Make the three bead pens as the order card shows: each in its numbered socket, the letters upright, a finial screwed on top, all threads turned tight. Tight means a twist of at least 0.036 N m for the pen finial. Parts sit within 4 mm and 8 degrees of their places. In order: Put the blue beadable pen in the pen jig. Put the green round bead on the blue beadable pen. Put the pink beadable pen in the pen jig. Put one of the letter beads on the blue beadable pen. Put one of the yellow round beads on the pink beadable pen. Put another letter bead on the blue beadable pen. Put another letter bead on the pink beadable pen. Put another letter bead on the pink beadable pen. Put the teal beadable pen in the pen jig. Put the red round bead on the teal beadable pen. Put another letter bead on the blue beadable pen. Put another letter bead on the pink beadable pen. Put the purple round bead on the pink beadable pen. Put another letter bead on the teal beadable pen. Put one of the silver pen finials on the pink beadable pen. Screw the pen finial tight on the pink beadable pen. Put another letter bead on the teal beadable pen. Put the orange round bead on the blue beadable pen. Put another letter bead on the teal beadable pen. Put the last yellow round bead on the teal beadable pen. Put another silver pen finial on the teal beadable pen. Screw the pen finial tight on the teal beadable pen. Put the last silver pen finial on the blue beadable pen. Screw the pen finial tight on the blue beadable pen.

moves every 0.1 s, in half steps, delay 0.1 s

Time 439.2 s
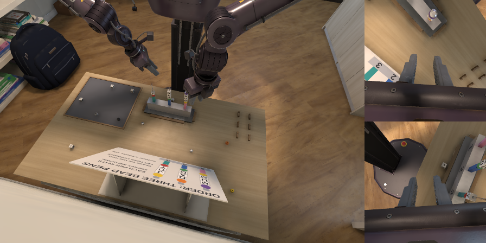C559 R482641401549586513531497405028e383551422 L523629347491599511585502553028e588520359

R533530506484448530500 L546520437513440510500e564562512
R532538486479448527500 L555538456510442513500e563558522
R531544472475448523500 L559550472508442515500e573568535
R532546466473448522500 L562560482506440515500
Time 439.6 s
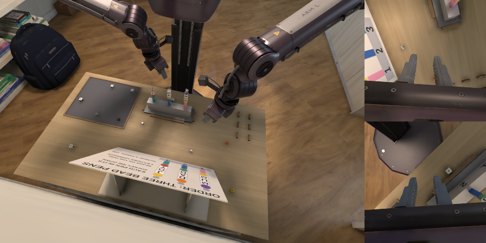C559 R489649400522596515566496425028e403550393 L534635335477596513553501585028e603532363

R531546464471448522500 L565566487502440518500
R530546464471450522500 L565566489500440518500e565558562
R528544466474452520500 L565566489502440518500e554552559
R522544471480462515500 L563566488502444516500
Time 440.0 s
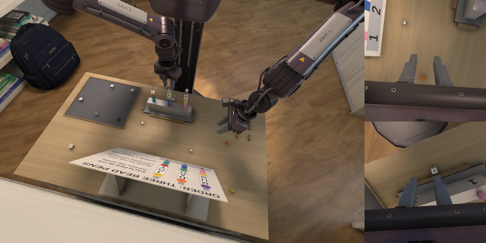C559 R496659391503600499590497457028e429552378 L549650331460592502508502600028e620546375

R514540480483472510500 L555564489500450514500
R507530489491484505500 L541556491500460512500
R501522496496494503500 L527546494499474508500
R500512500498498500500 L512530498499486504500
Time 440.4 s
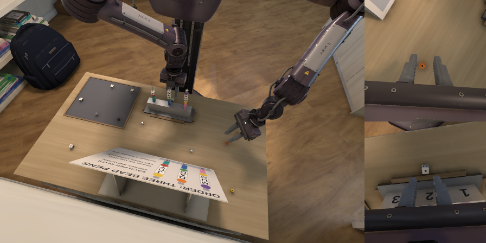C559 R499667387497599489597500474028e443556375 L560664329453587488474500597028e626553384

L502518500
L500508502
L500502502500500500500
hold
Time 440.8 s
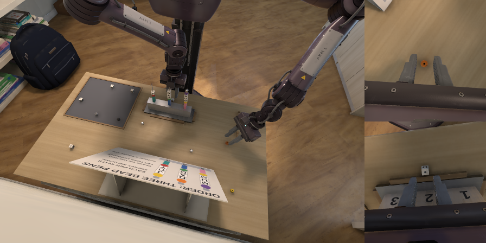C559 R499668387497599489597500475028e444557375 L561668328452587485470500596028e626555384

hold
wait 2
R496500503 L496496503
L494496503
hold
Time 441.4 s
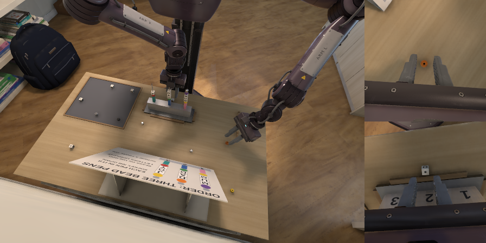C559 R499669387497599489597500475028e444557375 L561668328452587486470500595028e626555384

hold
hold
R498504502
R500512502
R500524502500502500500
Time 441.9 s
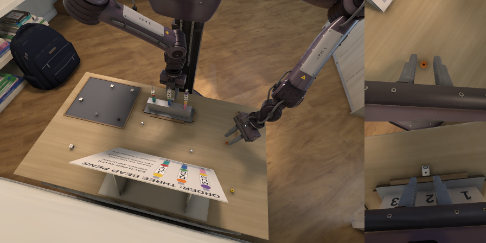C559 R499669387497599489597500475028e444557375 L561668328452587485470500595028e626555384

R501530504
R501532504
R501528504
R498520502
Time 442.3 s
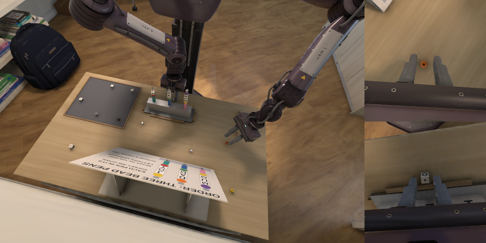C559 R499676387497599489597500474028e445561375 L561668328452587486470500595028e626555384

R498510502
hold
hold
R498500502500500500472
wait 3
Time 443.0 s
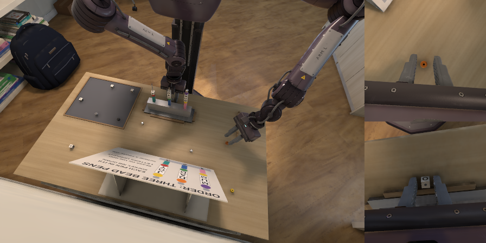C559 R499678387497599489597500474028e446563376 L561668328452587485470500595028e626555384

hold
hold
hold
hold
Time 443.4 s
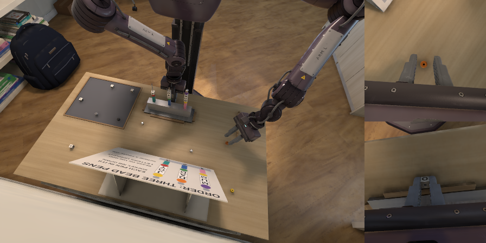C559 R499678387497599489597500474013e446563376 L561668328452587485470500595028e626555384

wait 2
R500490500
R498476500498502500500
R496456501498512500500
R494438501500522500500
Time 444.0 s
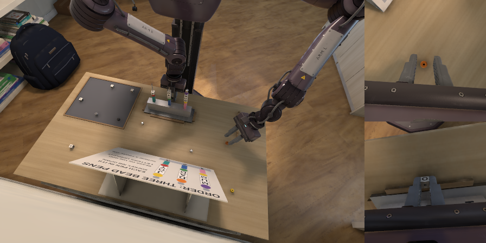C559 R499675387496599488596500472013e446562375 L561668328452587486470500595028e626555384

R490424497500534500500
R485414496500548500500
R485410496500556500500e478454501
R483410494500560500500e490428501
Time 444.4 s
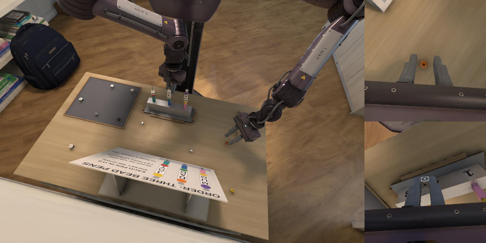C559 R497657386494599490584500445013e440554375 L561668328452587485470500595028e626555384

R481410494500564500500e495406505
R481412496500564500500e496406513
R477420493502564500500e489404522
R468432488502564500500e475418527
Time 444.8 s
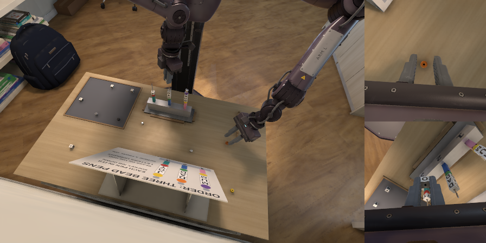C559 R493638385490599494549499413013e438535376 L561668328452587486470500595028e626555384

R455448480500564500500
R444470475500562500500
R440492474500554500500
R444506473500544500500
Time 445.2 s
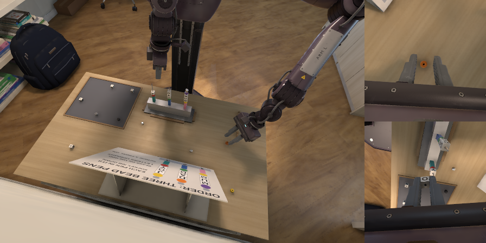C559 R483629379488599500503500400013e428524382 L561668328452587485470500595028e626555384

R461514483500530502500
R479516493500516502500
R492510497500506500500
R496504501
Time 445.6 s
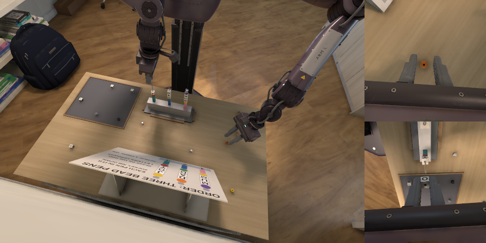C559 R475632376488599503483501402013e421526385 L561668328452587485470500595028e626555384

R498500502498500500500
hold
hold
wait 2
R502500502500498500500
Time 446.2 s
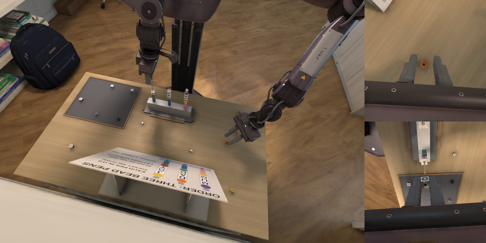C559 R475632376488599502483500402013e421527385 L561668328452587486470500595028e626555384

R504502499500494500500
R508502499500492498500
R508502501500494498500
R504504501500496500500
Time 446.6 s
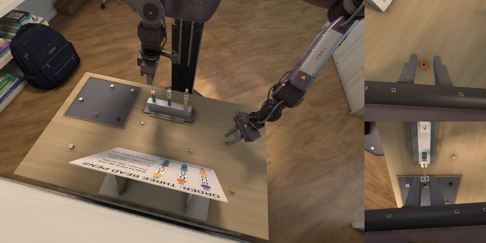C559 R477632375488599502487500401013e422527384 L561668328452587486470500595028e626555384

R502508502500496500500
R500508502
R498506502
hold
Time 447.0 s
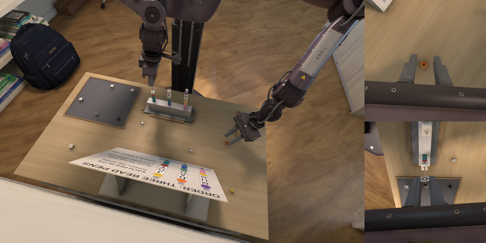C559 R478634375488599502489500401013e423528383 L561668328452587486470500595028e626555384

hold
hold
R498506502 L500504502
R498512502 L500512502
R498524502 L500522502
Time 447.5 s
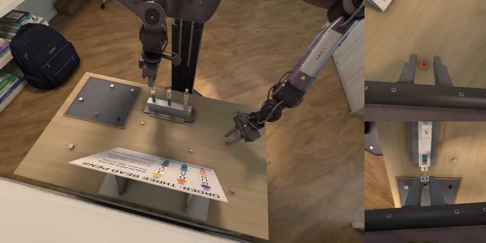C559 R477635375488599501489500401013e423528383 L561669328452587485470500595028e626555384

R498534502 L500530502
R500538502 L501532504
R498534502 L500526502
R498524502 L498518502e493516495
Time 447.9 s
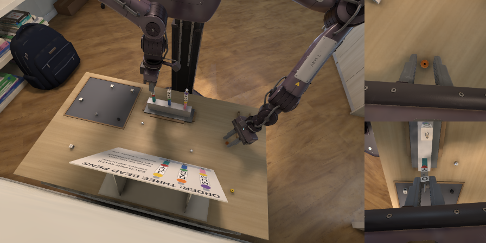C559 R477643375488599502489500401013e424533381 L561675328452587486470499595028e624558381

R499514504 L498508502
R499506504 L501502504
L498498502498500500500
hold
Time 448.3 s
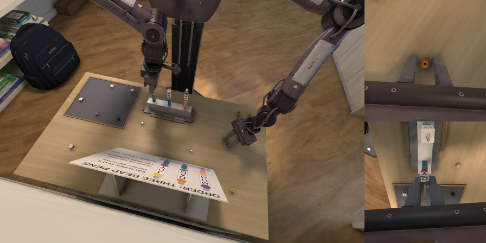C559 R477646375488599501489500401013e425535380 L561677328452587485470500595028e623560381

R498500502500500500515 L500498502500500500472
hold
R500500502 L498500500
hold
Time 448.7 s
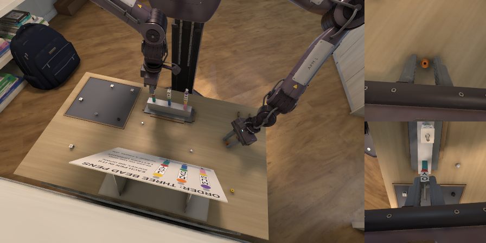C559 R477646375488599501489500401013e425535380 L562677328452587485470500595028e623560381

L498498502
hold
hold
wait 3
R506494501 L498488502
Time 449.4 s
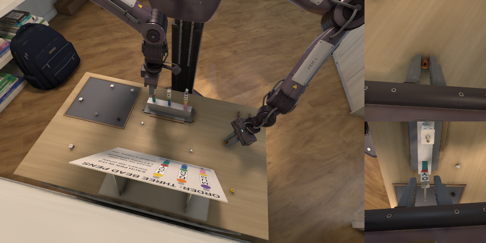C559 R478646375488599502489500401028e425536380 L561678328452587485470500595014e623560381

R514488500500502500500 L496476503
R516482500498504498500 L488458504500504500500
R508478501497508496500 L476444505500510500500
R480480503497518494500 L459432507500518500500
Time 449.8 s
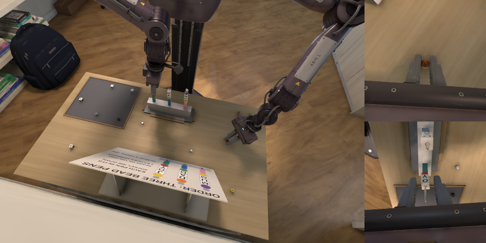C559 R480644375489599501487500401028e426535380 L560673328452586486471500596014e624558382

R450486505495526491500 L443424510500524500500
R420492507492534487500e401492560 L431422511500528498500
R398496509492538487500e386494582 L425422514500532500500
R393498512492538487500e382504602 L423422514500532500500
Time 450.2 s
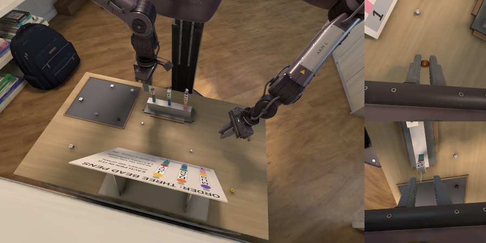C559 R471640375495600499469497405028e412533388 L549657330450587494488500599014e625554382

R394500510492540485500e393512619 L425424514500532500500
R394500510492540485500e403520636 L429424513502532500500
R394498508492538487500e418544646 L427424516502532500500
R398502503492538487500e439562645 L428434524500532500500e456470455
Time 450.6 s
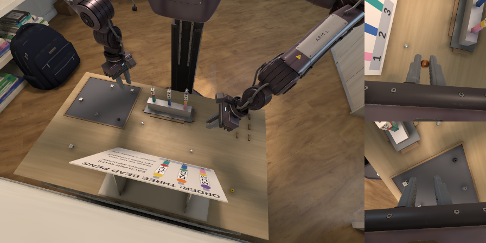C559 R447640377505600493442497419028e387535414 L533640332450587506512500599014e619549374

R402506493490540487500e464558626 L430446535500530500500
R411512471489542491500e484534579 L434462553500530500500
R424520447487540494500 L440478568500532500500
R438528426485540494500 L442490580500532502500
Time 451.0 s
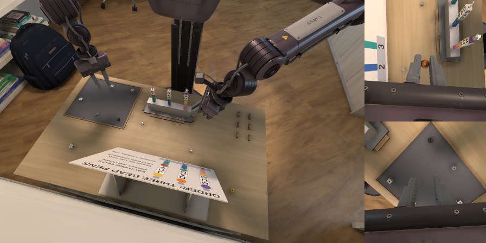C559 R425642374511598483420499440028e378546442 L517628340454587518536500593014e610544366

R448532412485540496500 L443498586500532502500
R451534406483538496500 L447502588500530500500
R453534403483540496500 L450504583500528500500
R451534404484540498500 L461508568500522502500
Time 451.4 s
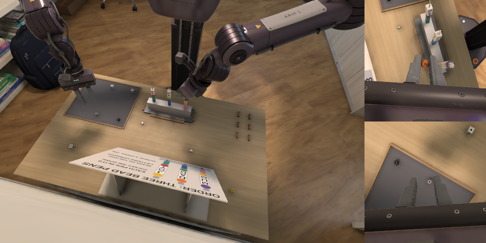C559 R412649356508595470406497467028e379548437 L504627358459587528557500582014e601543360

R453532405482540498500e518516435 L472512548500516502500
R455532405481540496500 L486512528502510500500
R456532409483538496500 L496510513
R463536422486532498500 L501506504
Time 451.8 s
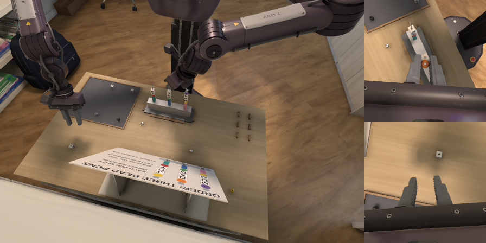C559 R401657334499590457400498498028e382552424 L497630369463587534567500574014e593545355

R474536439488524500500
R485532462492516499500
R495524480496508499500
R501512492498504500500
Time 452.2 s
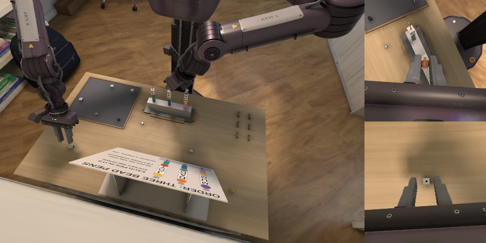C559 R393666321492587451401500517028e387559415 L497631370463587534567499574014e593545355

R504502497 L502500502
hold
hold
hold
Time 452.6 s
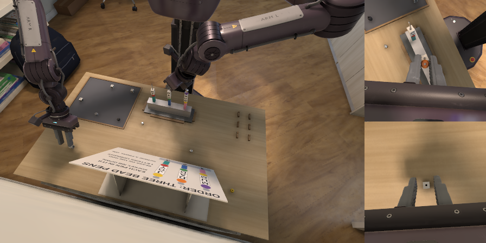C559 R393668320491587451402500519028e388561413 L497631370463587534567499574014e593545355

hold
hold
L504500501
R504498501 L506500501
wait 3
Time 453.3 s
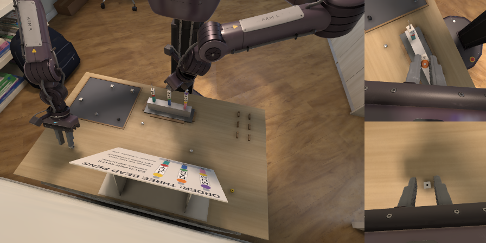C559 R394668320491587451402500519028e388561413 L497631370463587534567499574014e593545355

L501498504
L499500504
L497500506
L495500507
L495500509498502502500
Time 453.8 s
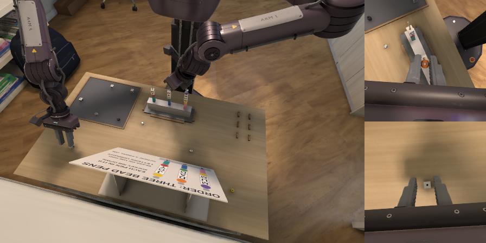C559 R394668320491587451402500519028e388561413 L496631370463587534567499574014e593545355

L495502509
L495504507
L497506504
L500506502
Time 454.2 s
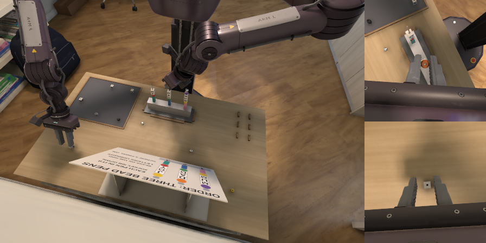C559 R394668320491587451402500519028e388561413 L495632372463586534568500573014e591546354

L502506502
L502504502
hold
hold
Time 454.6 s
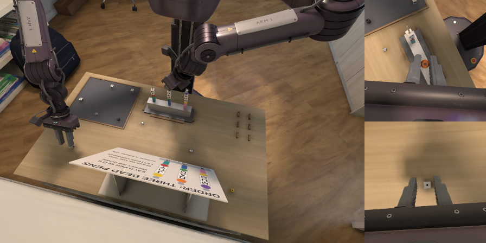C559 R394668320491587451402500519028e388561413 L495633372463586534568500573014e591547354

R502504502 L502504502
R502510502 L502508502
R500522502500498500500 L502512502e494500497
R498528502 L502514502
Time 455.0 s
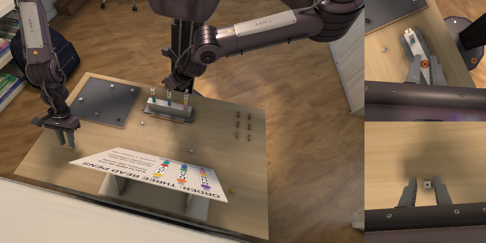C559 R394670320491587451402500518028e388562413 L495635372463586534568500573014e591547354

R500530502500498500500 L502512502
R500528502 L502510502500500500514
R502518502
R502508502 L502500502
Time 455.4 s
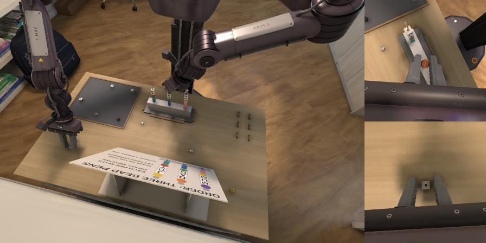C559 R393677320492587451401500517028e391565411 L495637372463586534568500573014e590548354

hold
hold
R502498502498500500472 L502500502
hold
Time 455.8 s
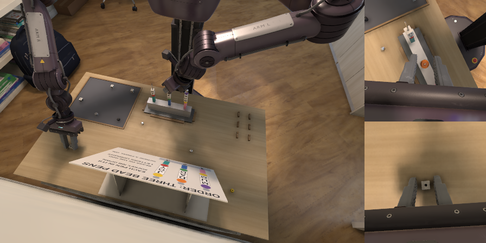C559 R393677320492587451401500517028e391566410 L495637372463586534568500573028e590548354

hold
R500498502
hold
hold
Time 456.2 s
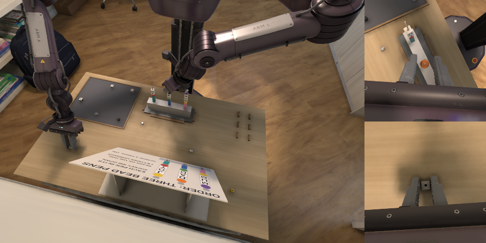C559 R393678320492586450401500517013e391566411 L495638372463586534568500573028e590548354

hold
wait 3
R502488502 L508494497
R504476503500498500500 L517486488500498500500
R515462510500492500500 L529480472500494500500
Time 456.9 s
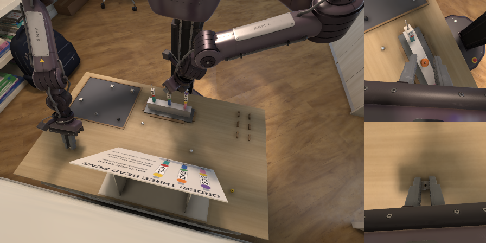C559 R393676320492586450401500517013e391566411 L496637371463586534568500573028e590548354

R531452518500484500500 L541478456500486500500
R551448532500474502500e479462525 L550480437500474500500
R568446543500466500500 L556486422500462500500
R581448550500458500500 L559492412500452500500
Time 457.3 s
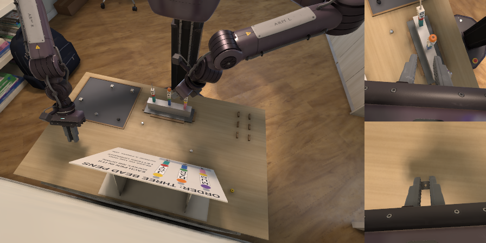C559 R402666325499586449400500502013e386559416 L505633359458586528556500583028e600545359

R588454555502454500500 L558496408500444500500
R590456557502454500500 L560500403500442500500
R590456557500454500500 L562500401500442500500
R588456559500452498500 L562500403498442498500
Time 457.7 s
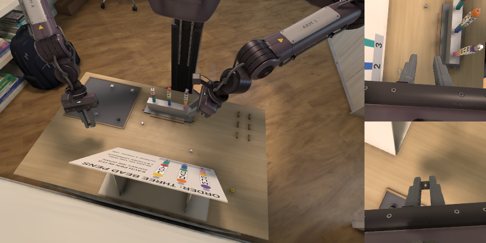C559 R421656337515586452405499468013e382553425 L518632338450586509517500599028e613547368

R588456559502452498500 L562500403498442498500e521500519
R589456561502452500500e497480508 L562498403500442500500e512500515
R588456559500454500500e500480502 L562500403500442500500e507502507
R588456559500454500500e500482498 L562512407498440500500
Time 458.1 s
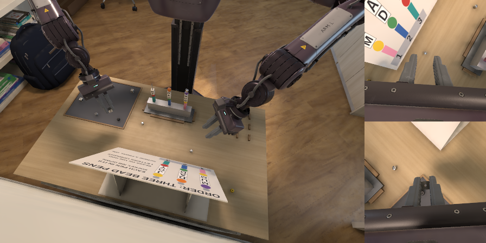C559 R440646350532586461423500437013e380549430 L532632316452587487473500596028e618547373

R587456561502452500500e503486490 L559526413498442500500
R587454561502452500500e506486481 L554542420500442498500
R587456561500454500500e508480473 L551558425500442498500
R582460558500456498500 L549568429498442500500
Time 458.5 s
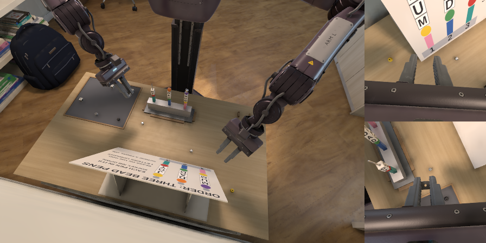C559 R459636363543587475450500413013e380546429 L545639297463587467433500575028e617550373

R576464557502458498500 L550574435498442500500
R561476546502466500500 L546578439500444498500
R545490534500474500500 L541574444498448498500
R525500519500486500500 L529564458498460500500
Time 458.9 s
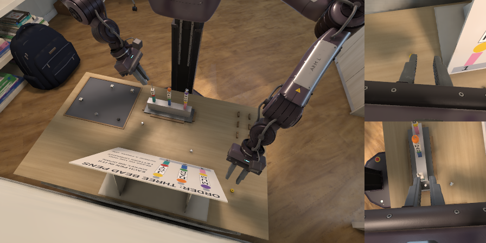C559 R474630374548587488476500403013e383542422 L556656282480587455408500540028e611557367

R509504509500494500500 L519554473500472500500
R503504506 L508536487498486498500
L502520498498496498500
L500508502
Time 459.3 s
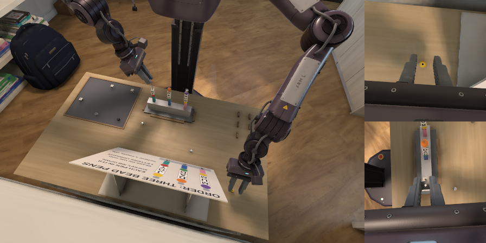C559 R477631375549587491481500402013e384542419 L560667276489587451403500522028e603564363

L500502502500500500500
hold
hold
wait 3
R498500502 L498498502
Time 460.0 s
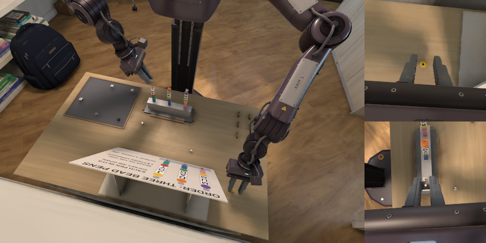C559 R477631375549587491481500402013e384542419 L560668276489587451403500522028e603565363

L496496503
R498500502
hold
hold
hold
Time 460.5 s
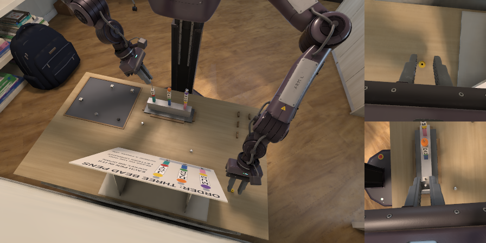C559 R476631375549587491481500402013e384542420 L560667276489587451403500522028e602565362

hold
R502500502
R506500501
R510500501
R510502501
R510502501
